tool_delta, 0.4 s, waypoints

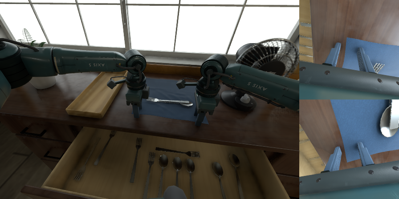R 185 370 349, 0 100 0, 18 0 98, 40. L -47 370 389, 0 100 0, 16 0 99, 41. Base. Camera 539, 0 62 78, 100 0 0

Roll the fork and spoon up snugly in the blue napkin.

R499505505500500499477 L500506504500500500476 B500500500
